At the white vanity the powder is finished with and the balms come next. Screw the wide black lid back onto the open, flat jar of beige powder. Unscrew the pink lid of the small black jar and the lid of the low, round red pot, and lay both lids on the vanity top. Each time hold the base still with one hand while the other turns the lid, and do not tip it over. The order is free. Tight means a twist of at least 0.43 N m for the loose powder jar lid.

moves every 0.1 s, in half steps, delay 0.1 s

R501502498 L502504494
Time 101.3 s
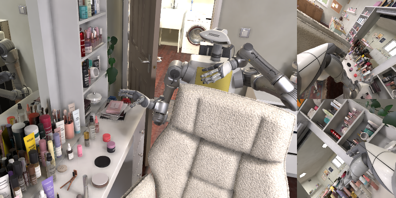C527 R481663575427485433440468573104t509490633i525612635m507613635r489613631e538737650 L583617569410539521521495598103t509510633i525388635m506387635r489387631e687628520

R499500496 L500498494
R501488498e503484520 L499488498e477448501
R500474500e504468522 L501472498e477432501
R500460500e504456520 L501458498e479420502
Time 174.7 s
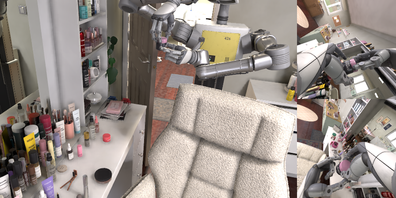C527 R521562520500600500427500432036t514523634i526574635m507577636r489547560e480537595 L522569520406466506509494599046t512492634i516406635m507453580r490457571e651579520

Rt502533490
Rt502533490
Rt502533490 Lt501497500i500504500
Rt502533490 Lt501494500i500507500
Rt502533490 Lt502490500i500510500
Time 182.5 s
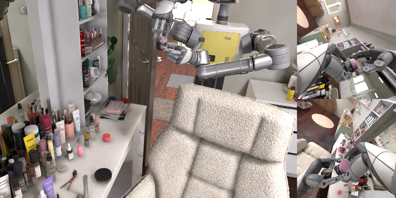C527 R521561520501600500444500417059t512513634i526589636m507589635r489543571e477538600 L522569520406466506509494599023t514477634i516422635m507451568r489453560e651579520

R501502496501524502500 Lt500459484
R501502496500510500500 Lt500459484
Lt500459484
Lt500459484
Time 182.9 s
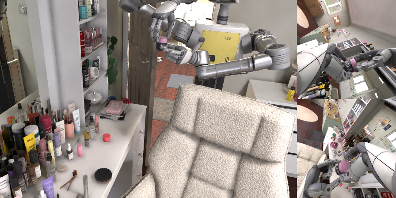C527 R521561520500600500427500432059t512513634i526589636m507589635r489543571e480536595 L522570520406466506509494599023t514477634i516422635m507451568r489453560e651579520

Rt500499500 Lt500459484
Rt500503500i500497500m500496500 Lt500459484
R506502495t501506500i500493500m500493500 Lt500459484
Rt502510500i500490500m500490500 Lt500459484
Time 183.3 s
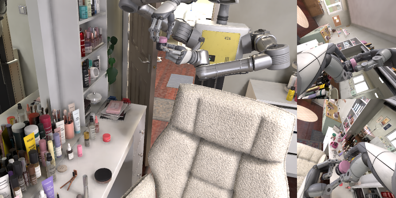C527 R521561520500600500427500432057t513514634i526587636m507587635r489543571e480536595 L522570520406466506509494599023t514477634i516422635m507451568r489453560e651579520

Rt502511500i500489500m500489500 Lt500459484
R504500495500496500500t500504499i500497499m500498499 Lt499459484
R504500495500488500500t501517496i499492498m500492497r500501498 Lt499459484
R503502497500476500500t503533489i498486496m499485494r500500497 Lt499459484
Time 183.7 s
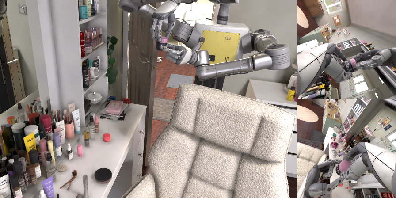C527 R521561520500600500428500430041t514522634i526578635m507580635r489543571e480536595 L522569520406466506509494599023t514476634i516422635m507451568r489453560e651579520

R503502497500462500500t504541484i498480495m499479493r500500497 Lt499459484
R501502496500446500500t504539485r500500497 Lt499459484
R501500498500430500500t504541484i498479494m500476492r500500497e466512573 Lt499459484
R501500498500420500500t504541484r500500497 Lt499459484
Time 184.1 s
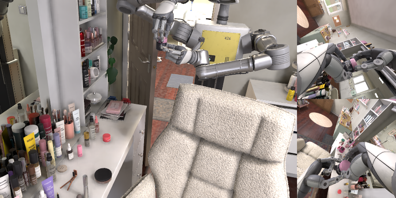C527 R521561520500600500453500412036t514525634i526576635m506579635r489544567e477539600 L522570520406466506508494599023t514476634i516422635m507451568r489453560e651579520

R502500499501416498500t504540484m500477492r500500497 Lt499459484
R503500497501414498500t503537487i497483495m499480493r500501497 Lt499459484
R502500494500412500500t503533489i498485496m499482494r500501497 Lt499459484
R500500494500412500500t502530491i498487497m500484495r500501497 Lt499459483
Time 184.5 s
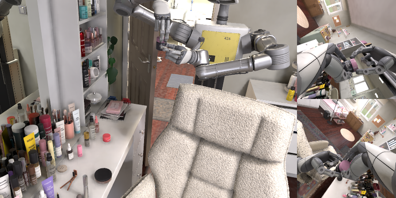C527 R521561521499600501511501401036t514524634i526575635m506578635r489544563e472543608 L522570520406466506508494599023t514476634i516422635m507451568r489453560e651579520

R501500496501412498500t502528492i498488497m500485495r500501498e490504526 Lt499459483
R501500496501414498500t501526492i498489497m500486495 Lt499459483
R501500496501412498500t501525493r500502499 Lt499459484
R500502494501412498500t501524493 Lt498459484
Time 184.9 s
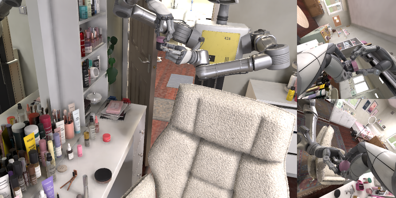C527 R521560521499600500566501425037t514524634i525575635m506579635r489545561e471545607 L522569520406466506508494599023t514476633i516422635m507451568r489453560e651579520

R500502494501412498500t501528492i499488497m500485495 Lt498459484
R500502494500414500500t502531490i498487496m500484494 Lt498459483i507546480
R500500494502416501500t502534489i498485496m500482494e521498458 Lt498459483
R502500494502426501500t502534489 Lt498460483
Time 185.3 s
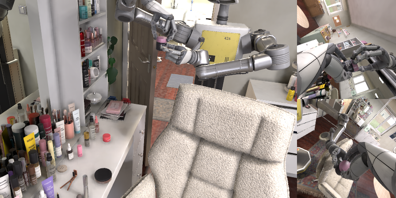C527 R520560521500600499597500477037t514524634i526575635m507578635r489547560e475548595 L522570520406466506508494599023t514476633i517422635m507451568r489453560e651579520

R502500492502436501500t502535488i498484496 Lt498460484i505546480
R502502494502454501500t502535488 Lt498460484
R502500494502470501500t502535488 Lt498460484
R500498494502484501500t502534489i498485496 Lt498460484
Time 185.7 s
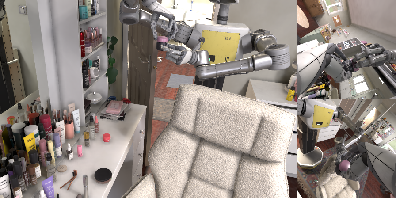C527 R520560521500600499599500516036t514524634i526575635m507579635r489547560e481549583 L522570520406466506508494599023t514475633i518422635m507451568r489453560e651579520

Rt502533489 Lt498460484
R502498494t502532490m499482494 Lt498460484
Rt501531490i498486496m499483494 Lt498460484
Rt501530490 Lt498460484
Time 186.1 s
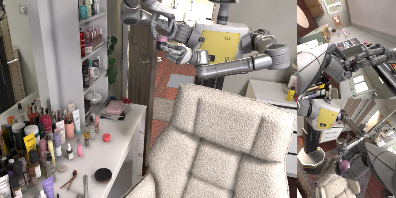C527 R520560521500600500598500521036t514524634i526575635m507579635r489547560e482549581 L522569520406466506509494599023t514475633i518421635m507451568r489453560e651579520

Rt501530491i498487497 Lt499460484
Rt501528492m500484495 Lt499460484
Rt500514497i499494499m500492498 Lt499460484
Rt500499500i500500499m500499500 Lt499460484
Ri500501500m500501500 Lt499460484
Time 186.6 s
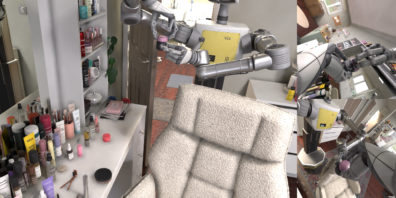C527 R520560521500600500598500521037t514524634i526575635m507579635r489547560e482549581 L522570520406466506509494599023t514475633i518421635m507451568r489453560e651579520

Lt499460484
Rt500500499i500501501m500501500 Lt499460484
Rt500499500i500501500m500501500 Lt499460484
Rt499495500i500505500m500505500r500499501 Lt499460484
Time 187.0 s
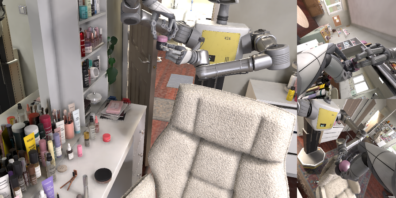C527 R520560521500600500598500521041t514522634i526577635m507581636r489547560e482549581 L522570520406466506509494599023t514475633i518422635m507451568r489453560e651579520

Rt499491500i499510499m500508499r500498505 Lt499460484
Ri499511500m500508499r500497507 Lt499460484
Rt499495500i499507500m500504500r500497507 Lt499460484
Rr500499506 Lt499460484
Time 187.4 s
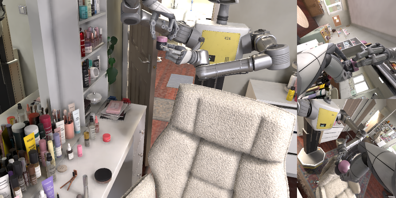C527 R520560521500600500598500521056t513514634i526586635m507588635r489545565e482549581 L522570520406466506509494599023t514476633i518422635m507451568r489453560e651579520

Lt499460484
R502502494500506500500r500500503 Lt499460484
R502506494500516500500 Lt500460484
R502506494500534500500 Lt500460484
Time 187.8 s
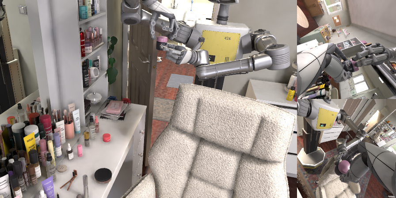C527 R520560521500600500598500519060t512513634i525589635m507589636r489544571e482549581 L522570520406466506509494599023t514476633i518422635m507451568r489453560e651579520

R501504496500556500500e455484587 Lt500460484
R503502497500578500500 Lt500460484
R503500497498594499500 Lt500460484
R506498495498604499500 Lt500460484
